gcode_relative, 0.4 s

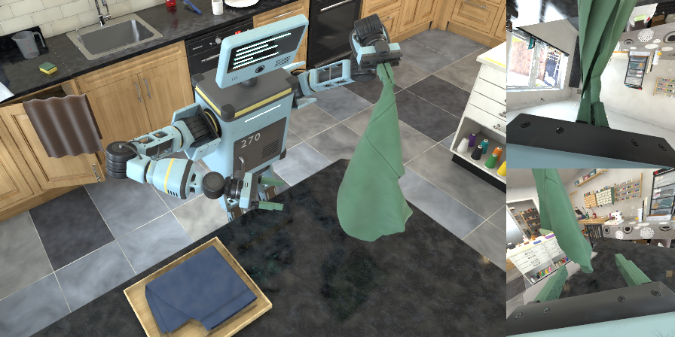R 473 -209 1267, 64 75 -16, 76 -65 0, 88. L 576 87 1604, 84 -45 -30, 49 87 4, 3. Base. Camera 1164 -764 2229, -60 40 -69, 59 81 -4

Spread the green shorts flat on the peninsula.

T2 G91 G1 X3.6 Y6.4 Z-3.5 A-0.3 B-0.7 C9.3 S0.3
